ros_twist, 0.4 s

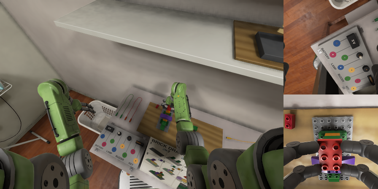R 526 -240 111, 4 3 -100, -45 -89 -4, 26, tips 18 -21 130, 18 20 130, -18 21 130, -18 -21 130. L 411 337 283, 0 0 -100, 54 -84 0, 126, tips 18 74 147, 18 -74 147, -18 -74 147, -18 74 147. Base. Camera 106 -4 900, 58 -3 -81, -5 -100 0

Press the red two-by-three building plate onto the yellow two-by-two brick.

right_twist: {linear: {x: 0.001, y: 0.000, z: -0.009}, angular: {x: 0.00, y: 0.01, z: 0.00}}
right_gripper: {position: 0.011}
right_thumb: {thumb_x: 0.000, thumb_y: 0.000, thumb_z: 0.000}
right_index: {index_x: 0.000, index_y: 0.000, index_z: 0.000}
right_middle: {middle_x: 0.000, middle_y: 0.000, middle_z: 0.000}
right_ring: {ring_x: 0.000, ring_y: 0.000, ring_z: 0.000}
left_twist: {linear: {x: 0.000, y: 0.001, z: 0.000}, angular: {x: 0.00, y: 0.00, z: 0.00}}
left_gripper: {position: 0.126}
left_thumb: {thumb_x: 0.000, thumb_y: 0.000, thumb_z: 0.000}
left_index: {index_x: 0.000, index_y: 0.000, index_z: 0.000}
left_middle: {middle_x: 0.000, middle_y: 0.000, middle_z: 0.000}
left_ring: {ring_x: 0.000, ring_y: 0.000, ring_z: 0.000}
cmd_vel: {linear: {x: 0.000, y: 0.000}, angular: {z: 0.000}}
